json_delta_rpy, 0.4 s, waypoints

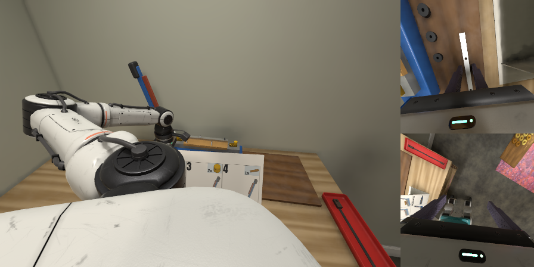R 435 -72 460, 0 0 -100, 0 -100 0, 128. L 57 651 34, 0 0 -100, -35 -94 0, 30. Base. Head 80 32. Camera 86 88 569, 15 83 -53, 98 -18 0

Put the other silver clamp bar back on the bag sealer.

{"right": {"position": {"x": -0.1, "y": -0.5, "z": 0.0}}, "left": {"position": {"x": 0.0, "y": 0.1, "z": -9.5}, "rotation": {"roll": 0.1, "pitch": 0.0, "yaw": 0.0}}, "base": {"forward": -0.1, "left": -0.1, "turn_left": 0.0}}
